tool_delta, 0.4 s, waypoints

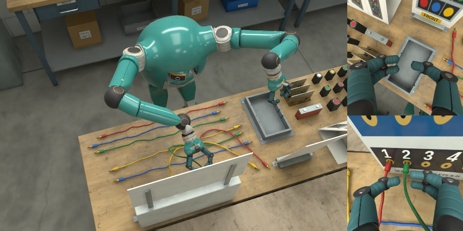R 136 1407 532, 41 57 -72, -88 4 -47, 18, tips 0 -18 130, 12 17 131, -12 18 131. L 491 1297 828, 40 89 -24, -72 15 -68, 22, tips 0 20 130, 12 -19 131, -12 -19 131. Base. Camera 2390, 0 87 50, 100 0 0

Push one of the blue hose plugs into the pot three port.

R499546454472495514499t500500499i500500500m500499500 L500500500500500500501t500500500i500499500m500500500 B499500500
